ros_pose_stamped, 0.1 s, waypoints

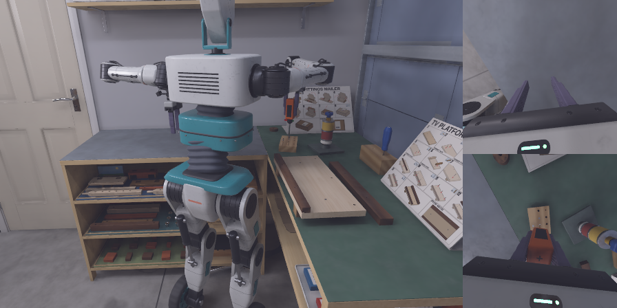R 572 -140 183, -1 0 -100, -2 -100 0, 42. L 296 420 97, 0 0 -100, 96 27 0, 60. Base. Camera -904 -582 542, 82 45 -36, 47 -88 -2
right_pose: {position: {x: 0.5719, y: -0.1397, z: 0.1833}, orientation: {x: 1.000, y: -0.008, z: -0.007, w: 0.000}}
right_gripper: {position: 0.0418}
left_pose: {position: {x: 0.2962, y: 0.4204, z: 0.0971}, orientation: {x: -0.603, y: -0.798, z: 0.000, w: 0.000}}
left_gripper: {position: 0.0600}
base: {forward: 0.0000, left: 0.0000, turn_left: 0.000}

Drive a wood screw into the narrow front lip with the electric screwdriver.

right_pose: {position: {x: 0.5715, y: -0.1406, z: 0.1768}, orientation: {x: 1.000, y: -0.007, z: -0.008, w: 0.001}}
right_gripper: {position: 0.0317}
left_pose: {position: {x: 0.2961, y: 0.4205, z: 0.0972}, orientation: {x: -0.604, y: -0.797, z: -0.001, w: -0.001}}
base: {forward: 0.0005, left: -0.0002, turn_left: -0.001}
